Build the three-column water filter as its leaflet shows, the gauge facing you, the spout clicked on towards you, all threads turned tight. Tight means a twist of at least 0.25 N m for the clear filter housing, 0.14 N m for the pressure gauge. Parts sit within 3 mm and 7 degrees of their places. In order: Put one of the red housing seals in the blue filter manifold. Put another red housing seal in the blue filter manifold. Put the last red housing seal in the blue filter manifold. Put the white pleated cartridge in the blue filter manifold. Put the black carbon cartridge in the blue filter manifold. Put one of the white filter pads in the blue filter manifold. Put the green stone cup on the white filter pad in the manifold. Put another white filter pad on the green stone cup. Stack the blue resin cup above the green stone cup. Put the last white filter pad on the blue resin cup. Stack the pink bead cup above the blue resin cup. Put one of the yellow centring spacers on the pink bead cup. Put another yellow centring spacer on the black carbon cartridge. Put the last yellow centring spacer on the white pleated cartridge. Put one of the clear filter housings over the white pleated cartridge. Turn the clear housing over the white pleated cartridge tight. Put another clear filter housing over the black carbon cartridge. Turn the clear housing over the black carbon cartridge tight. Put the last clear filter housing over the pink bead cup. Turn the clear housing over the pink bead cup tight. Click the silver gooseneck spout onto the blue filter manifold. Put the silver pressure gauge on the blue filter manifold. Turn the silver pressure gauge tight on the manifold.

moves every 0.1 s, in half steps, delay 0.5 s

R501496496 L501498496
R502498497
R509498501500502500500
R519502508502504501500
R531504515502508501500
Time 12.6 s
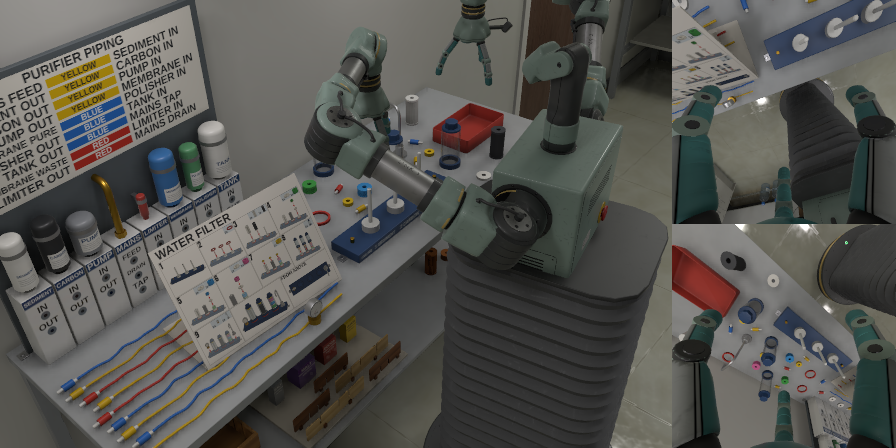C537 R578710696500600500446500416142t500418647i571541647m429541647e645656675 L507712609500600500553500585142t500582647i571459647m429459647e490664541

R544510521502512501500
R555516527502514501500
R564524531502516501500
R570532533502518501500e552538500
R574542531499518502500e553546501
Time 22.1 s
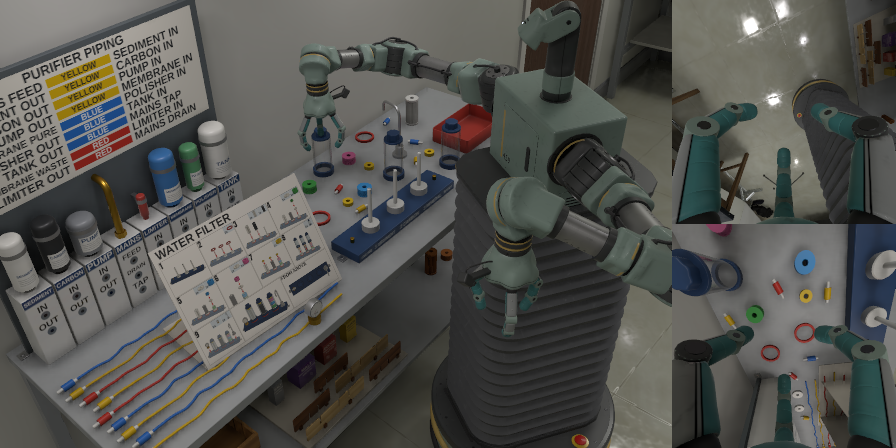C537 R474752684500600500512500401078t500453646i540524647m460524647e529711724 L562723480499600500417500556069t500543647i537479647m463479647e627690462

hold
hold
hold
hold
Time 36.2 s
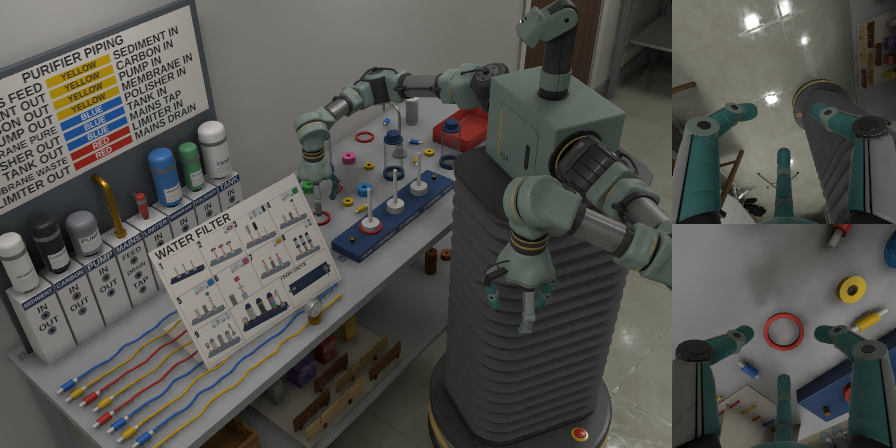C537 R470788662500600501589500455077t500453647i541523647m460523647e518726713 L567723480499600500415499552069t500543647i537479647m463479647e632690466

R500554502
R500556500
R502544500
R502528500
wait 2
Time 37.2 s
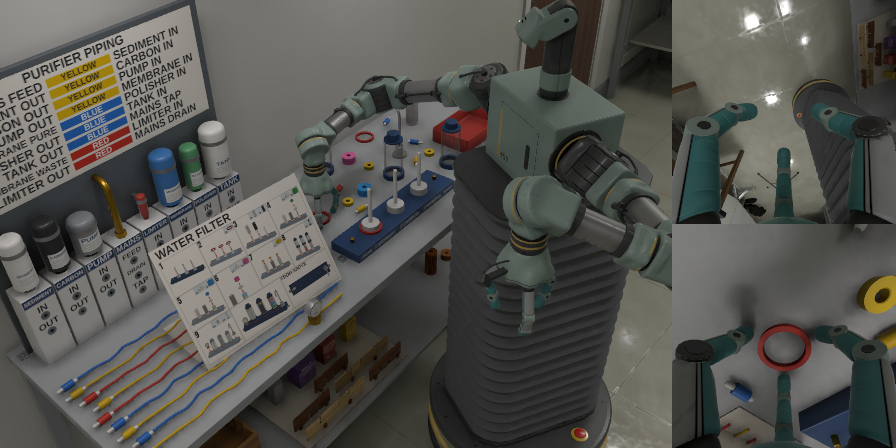C537 R470800662500600500590500456078t500453647i541524646m460523647e519732712 L567723480499600500415500552069t500543647i537479647m463479647e632690466

Rt500512500i490494500m510494500
Rt500512500m510494500
Rt500505500i490494500m509495500
Ri499500500m501500500
Rt500504499i495498499m504498499
Rt500507498i493496498m507496498
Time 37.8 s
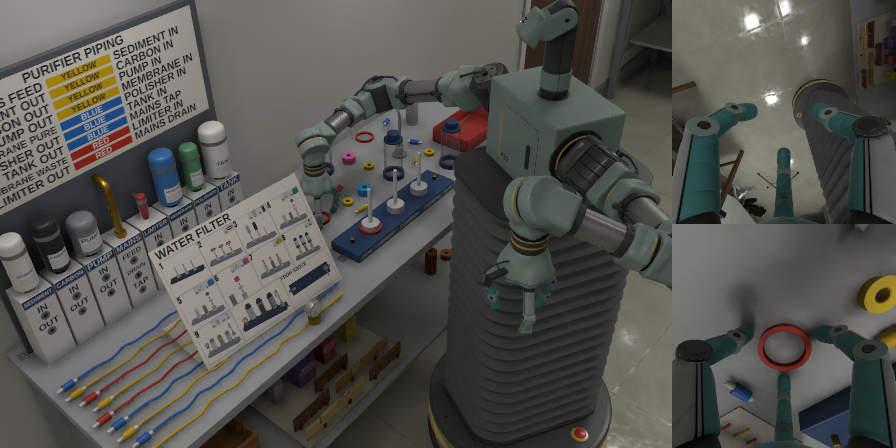C537 R470800662500600500590500456077t500454647i541523646m460523647e519732712 L567723480499600500415499552069t500543647i537479647m463479647e632690466

hold
R504490500m508495498
R506470496i493495499
R509444479
R517422457500498500500
R526412434500496500500
R533412416500494500500
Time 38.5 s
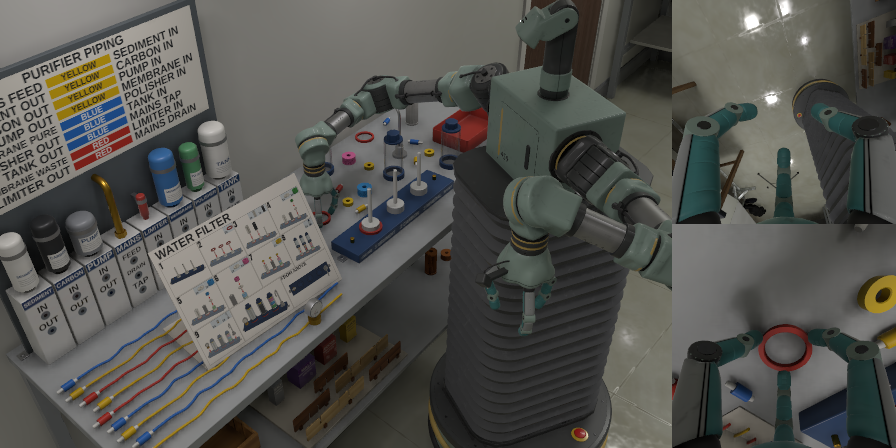C537 R470800662500600500590500456059t500464647i534520646m467519646e519732712 L567723480499600500415500552069t500543647i537479647m463479647e632690466

R537418408500494500500
R540422401500492500500
R540426399500490498500
R540428399500490498500
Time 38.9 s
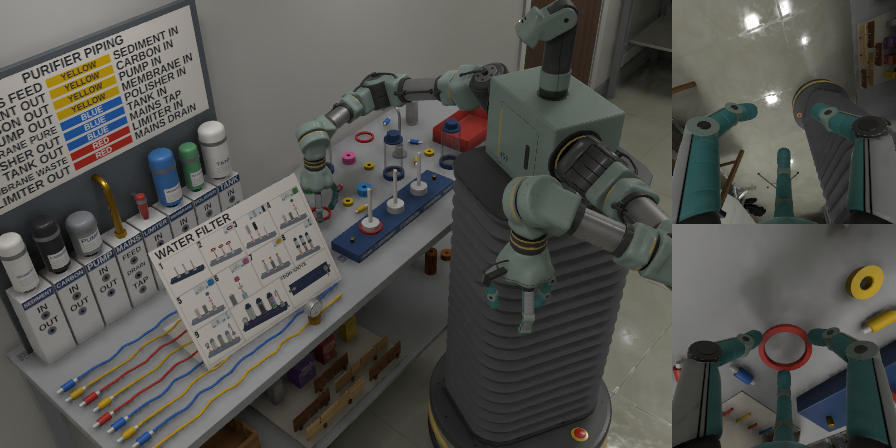C537 R472790657500600500590500457059t500464647i534519647m468519646e516728711 L567723480500600500415500552069t500543647i537479647m463479647e632690466

R540428399500490498500e457476414
R540426399500490500500
R540428397500490500500
R540428399500492500500
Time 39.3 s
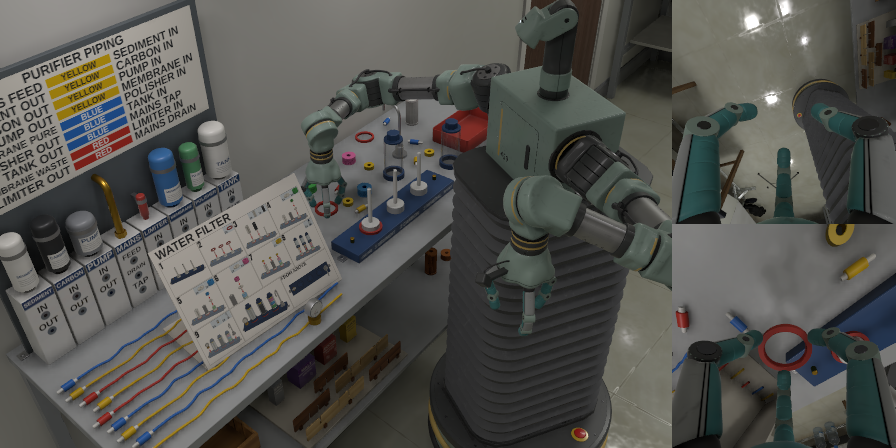C537 R478775639499600500592500461059t500464647i534519647m468519646e508723701 L567723480499600500415500552069t500543647i537479647m463479647e632690466

R540434401500492500500e472450406
R538440408498494500500e478448409
R531456422e487464423
R523478445498496500500
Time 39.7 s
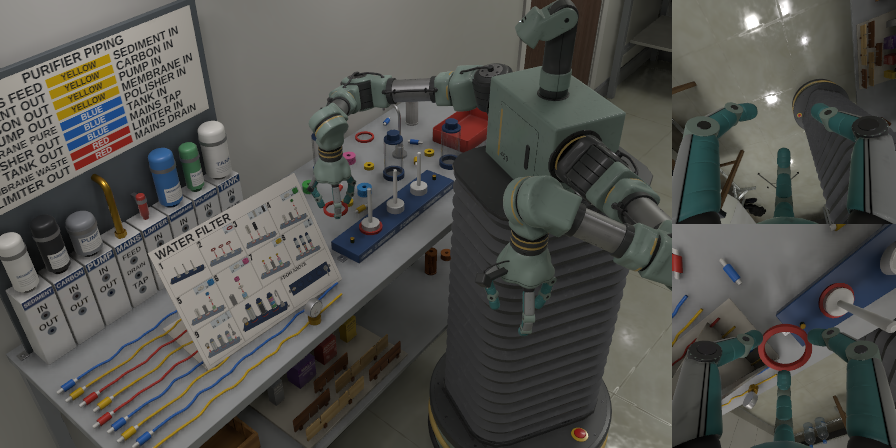C537 R485762621500600500594500467059t500464647i534519647m468519646e501717685 L567723480499600500415500552069t500543647i537479647m463479647e632690466

R514490467
hold
hold
hold
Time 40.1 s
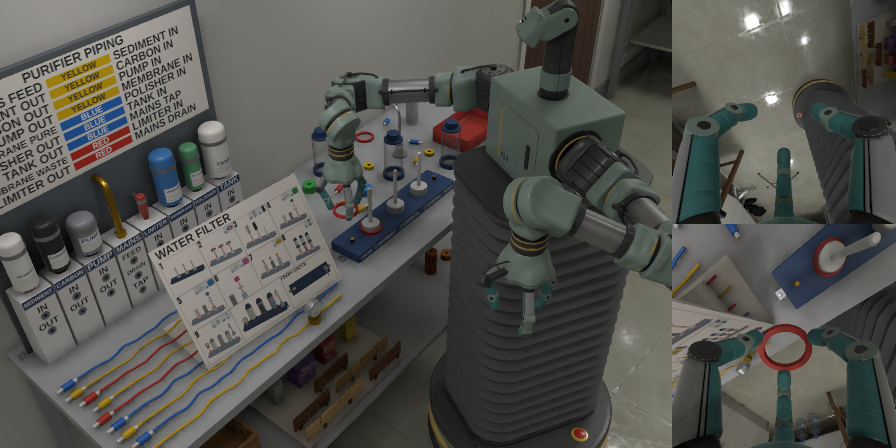C537 R492751602500600500596500471059t500464647i534519647m468519646e497709669 L567723480499600500415499552069t500543647i537479647m463479647e632690466

hold
hold
B497498497
B488492487
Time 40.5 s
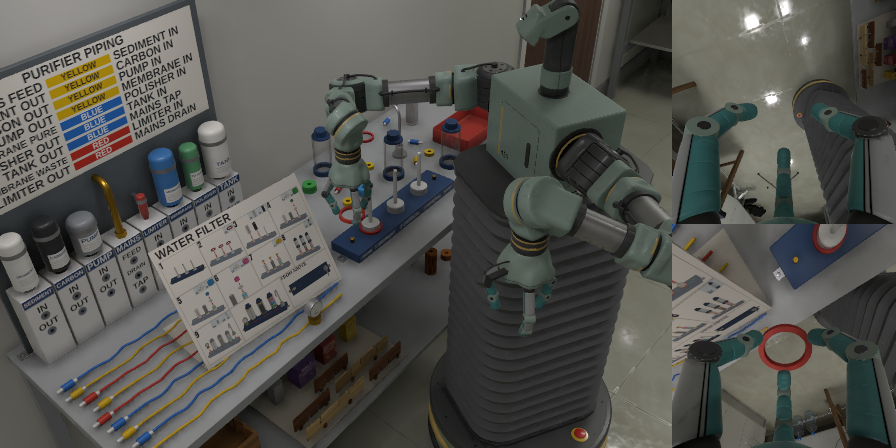C537 R494750596500600500596500472059t500464647i534519647m468519646e496708665 L567723480499600500415499552069t500543647i537479647m463479647e632689466

B476484473
B464476460
B455471452
B450468447
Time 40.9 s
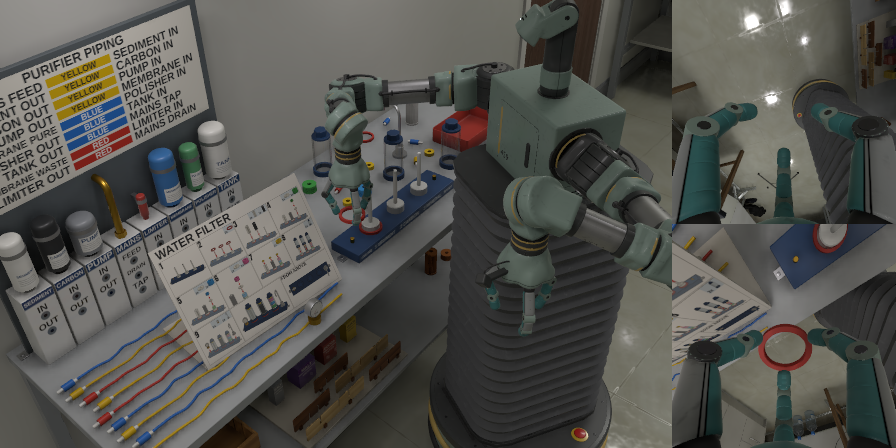C537 R494750597500600500596500472059t500464647i534519647m468519646e497708665 L567724480499600500415499552069t500543647i537479647m463479647e632689466

B450469447
B456472452
B465478461
B476485473
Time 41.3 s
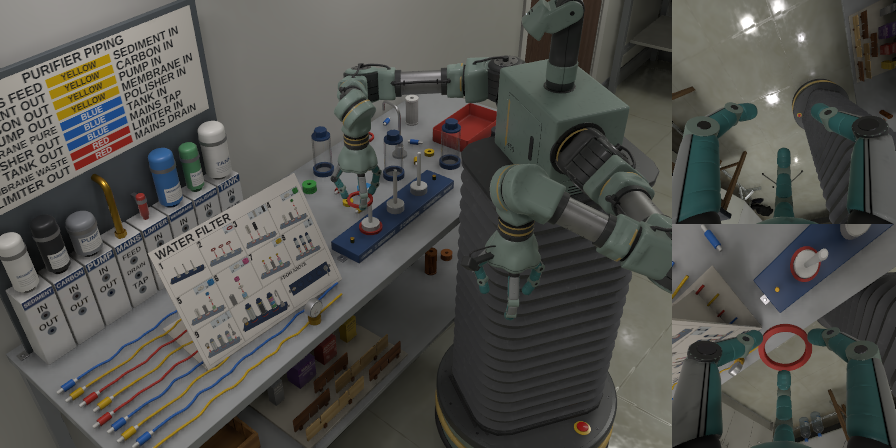C537 R501750617500600500593500464059t500464647i534519647m468519646e507708682 L564724494500600500419500559069t500543647i537479647m463479647e629689473

B488493487
hold
R498500494
hold
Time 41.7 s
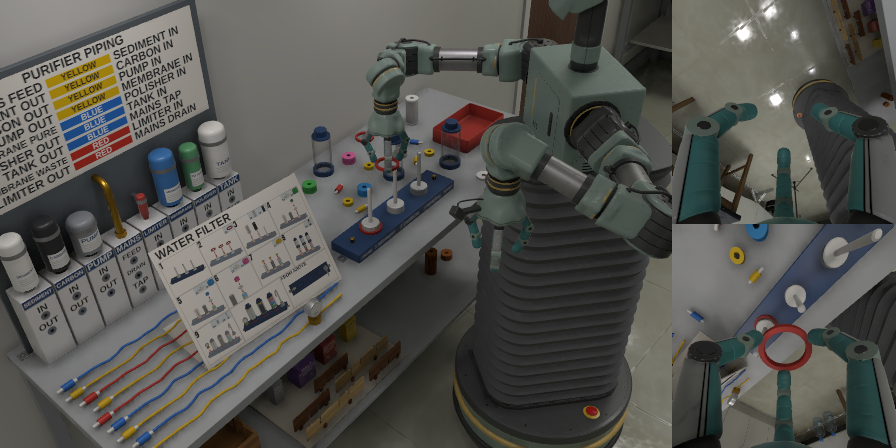C537 R520749653499600499587500451059t500464647i534519647m468519646e535708715 L565722523499600500429500570069t500543647i537479647m463479647e624689491

R508496504500500500500
hold
hold
hold
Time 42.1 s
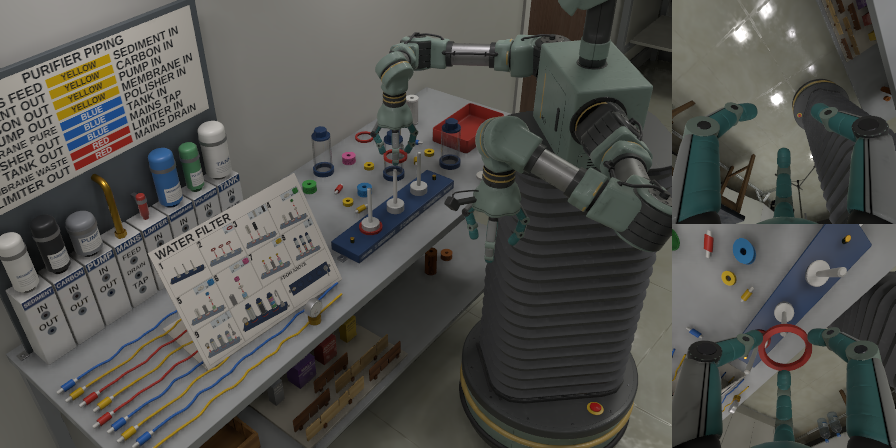C537 R524750659500600500585500448059t500464647i534519647m468519646e545708724 L564723527500600500431500573069t500543647i537479647m463479647e622689497

hold
R501504502500510500500 L500498500
R501508504500518500500
R502512506500526500500
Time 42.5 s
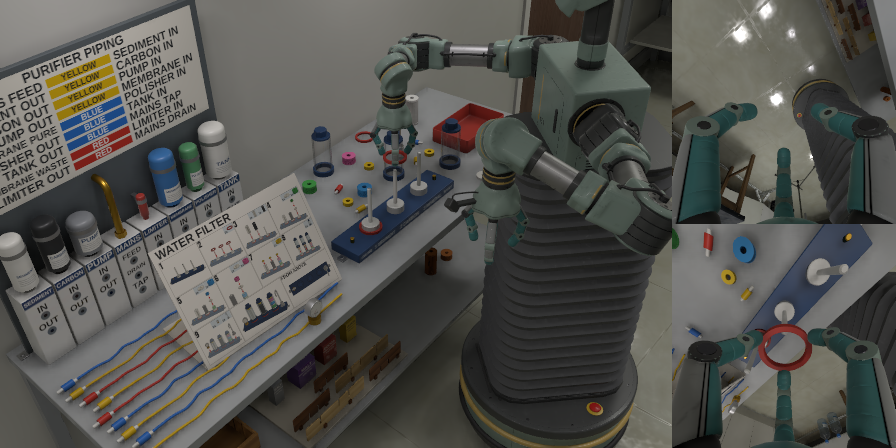C537 R525750659500600500585500448059t500464647i534519647m468519646e544708724 L564723527499600500431499573069t500543647i537479647m463479647e623689496

R502514506500526500500
R501522504500520500500e501508504
R501528502i492495498m507496499
R501522502
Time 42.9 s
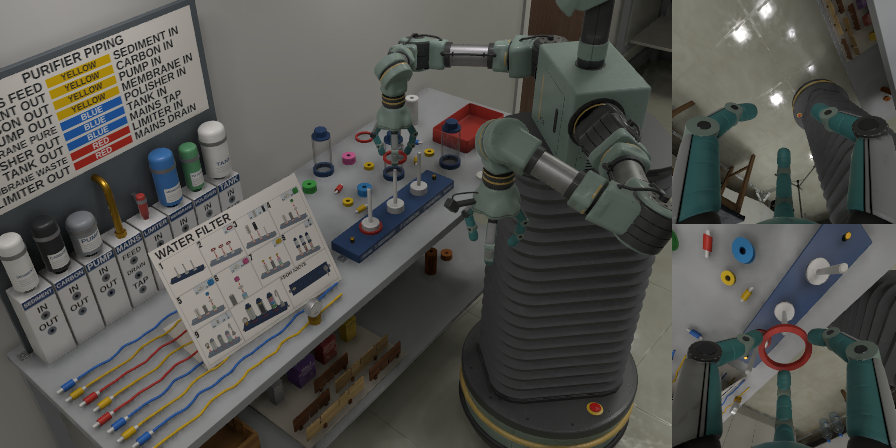C537 R524751659500600500583500444059t500464647i534519647m468519646e545709724 L564723527500600500431499573069t500543647i537479647m463479647e623689496

hold
hold
hold
hold
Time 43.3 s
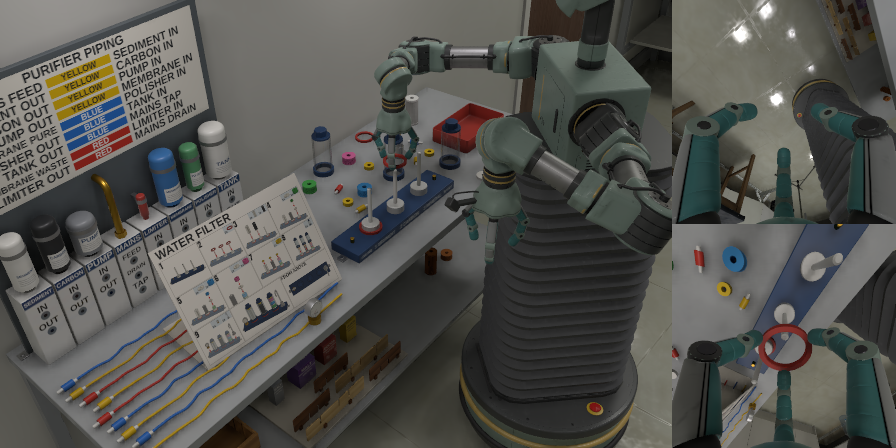C537 R524754659500600500575500434059t500464647i534519647m468519646e545711724 L564723527499600500431499573069t500543647i537479647m463479647e623689496

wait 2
R503520503
R504544505
R504580505
R503602503
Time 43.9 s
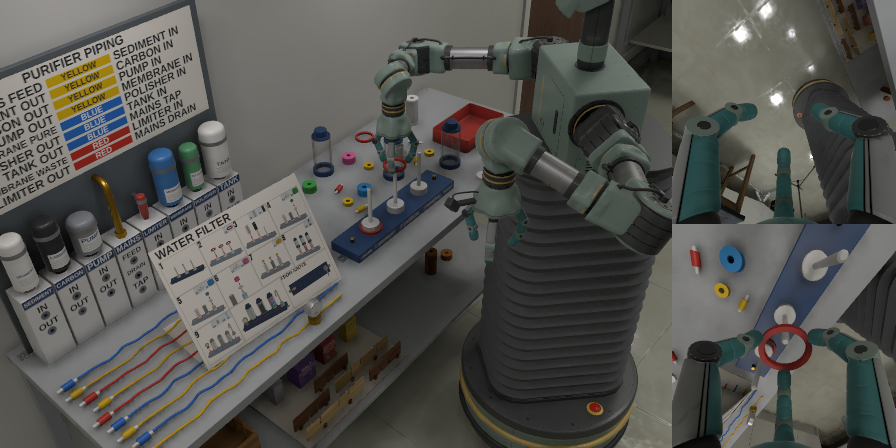C537 R524756659500600500575500434059t500464647i534519647m468519647e545712725 L564723527499600500431499573069t500543647i537479647m463479647e623689496

R503610503
R503598501
R503572501
R503546501
R501522502
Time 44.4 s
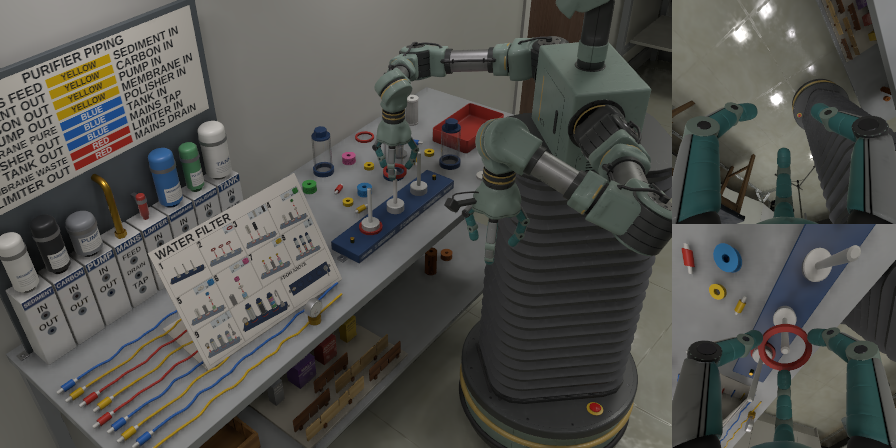C537 R524766659500600500575500434059t500464647i534519647m468519647e546720726 L564723527499600500431499573069t500543647i537479647m463479647e623689496

hold
hold
hold
R503496503
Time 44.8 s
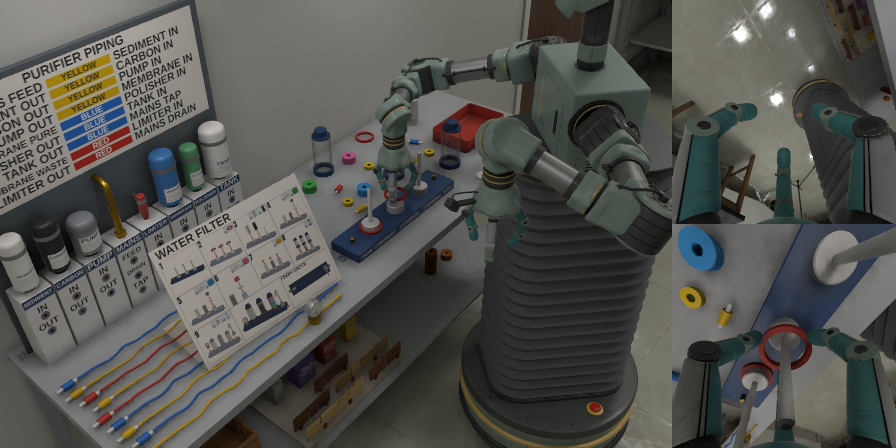C537 R524783659500600500575500434059t500464647i534519647m468519647e549730725 L564723527500600500431499573069t500543647i537479647m463479647e623689496

hold
hold
hold
Rt500504499i494496498m505497498
Rt500501500i498499500m502499500
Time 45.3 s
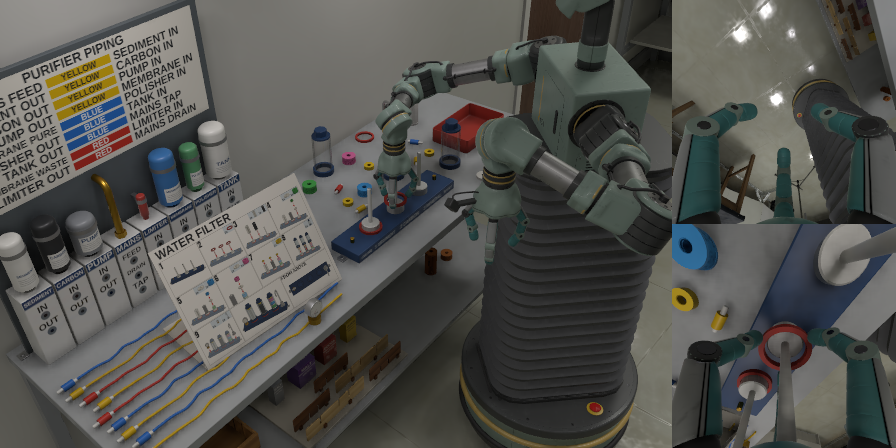C537 R524785660500600500575500434059t500464647i534519647m468519647e549730725 L564723527499600500431499573069t500543647i537479647m463479647e623689496

Rt500499500i501500500m499500500
Rt500498500i502501500m498501500
Rt500497500i503502500m497502500
Rt500496500i504502500m496502500
Rt500493500i504503500m495503500
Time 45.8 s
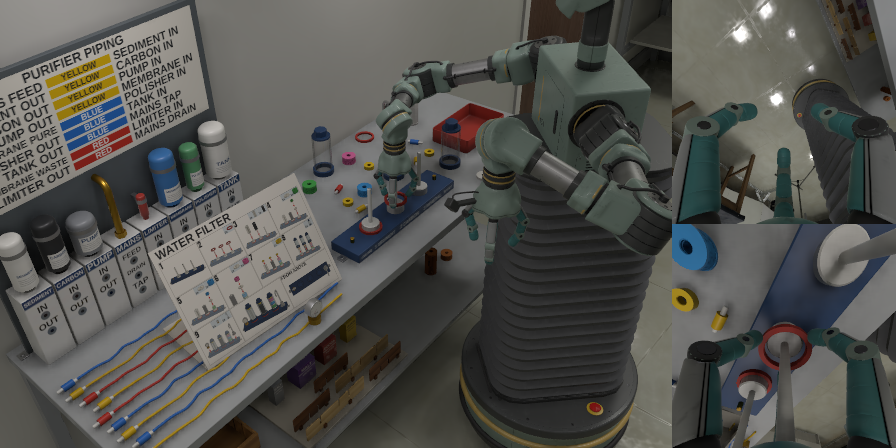C537 R524785660500600500575500434059t500464647i534519646m468519647e549730726 L564723527500600500431499573069t500543647i537479647m463479647e623689496

Ri502501500
Ri501501500
Rt500499500
hold
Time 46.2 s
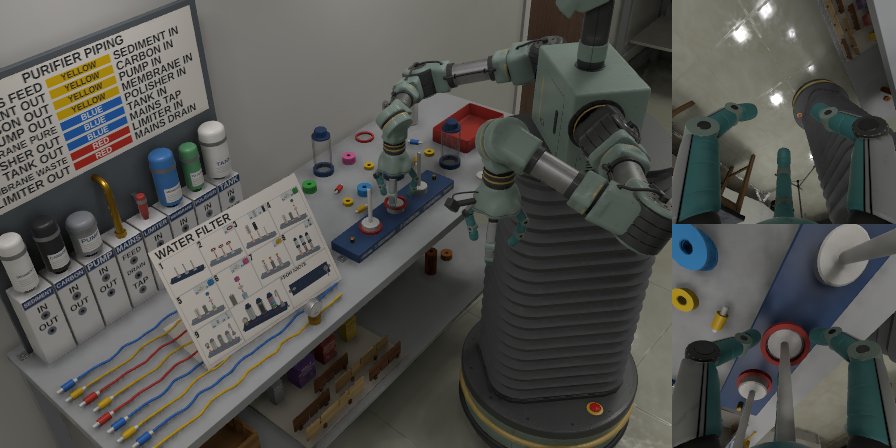C537 R524785660500600500575500434064t500461647i536521647m465520647e549730726 L564723527500600500431499573069t500543647i537479647m463479647e623689496

hold
R500476506500502500500t500498500i502501500m498501500
R494454515
R481430536498506501500
R468424562498508501500
R458426586500514500500
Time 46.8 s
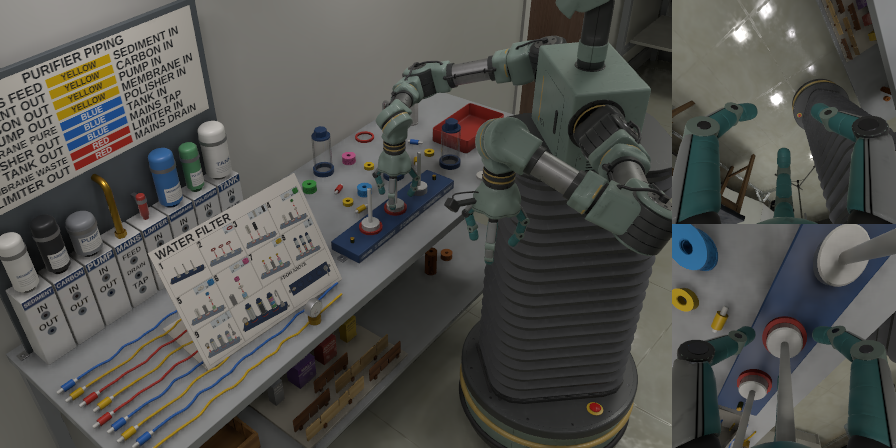C537 R524785660500600500575500434074t500455647i539522647m461522647e549730726 L564723527499600500431499573069t500543647i537479647m463479647e623689496

R455434602500518500500
R453446611500522500500
R455454617500524500500
R459460620500526500500
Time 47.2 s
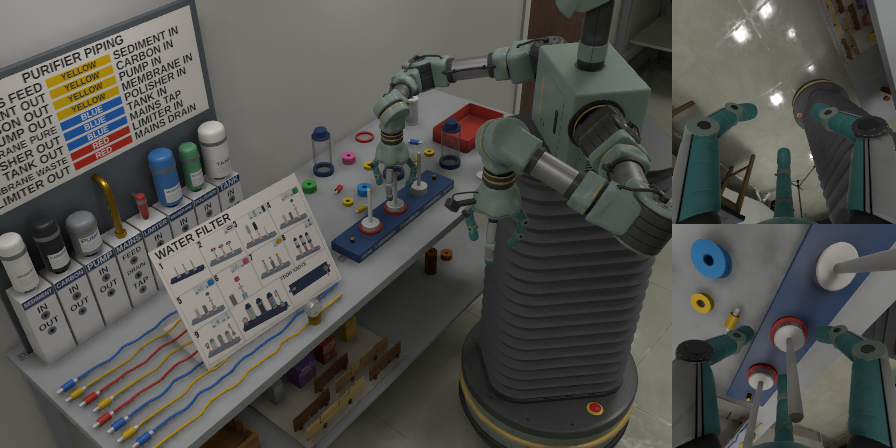C537 R521775665500600499573500431077t500453647i540523647m460523647e549723730 L564723527500600500431499573069t500543647i537479647m463479647e623689496

R461462621500530500500
R466464624500532500500e533478548
R471464626500532500500e531482542
R478464628502532499500
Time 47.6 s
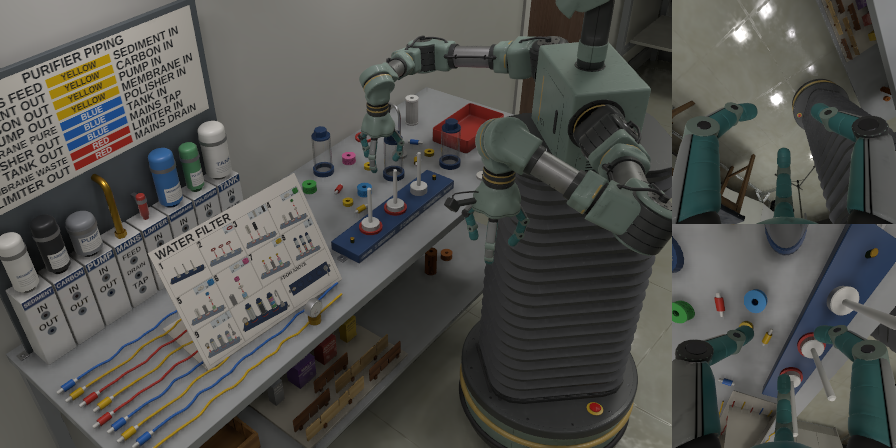C537 R512765684500600499563500423077t500453647i540523647m460523647e553715741 L564723527499600500431499573069t500543647i537479647m463479647e623689496

R483466629502534499500
R488466627503534501500
R493466627501532502500
R497466628501530502500
